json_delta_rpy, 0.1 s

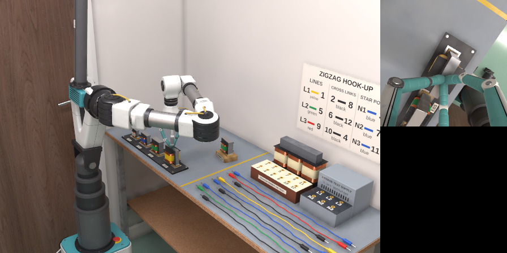R 346 -171 902, 1 0 -100, -100 -4 -1, 0, tips 0 -4 198, 3 5 198, -6 3 198. Base. Camera -623 -1727 1837, 51 75 -42, 82 -57 0

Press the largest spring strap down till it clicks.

{"arm": {"position": {"x": 0.1, "y": 0.2, "z": 5.4}, "grip": 0.05}, "base": {"forward": -0.3, "left": 0.0, "turn_left": 0.0}}
